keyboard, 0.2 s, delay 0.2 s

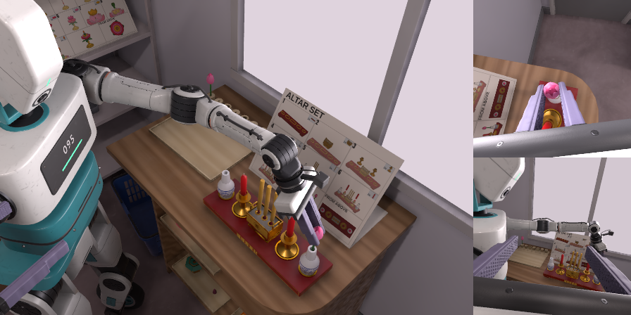R -339 609 422, 53 7 84, 84 4 -53, 128. L 196 893 605, 40 90 -20, -48 1 -88, 26. Camera 1089, 0 72 70, 100 0 0

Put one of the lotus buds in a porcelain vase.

L> z13
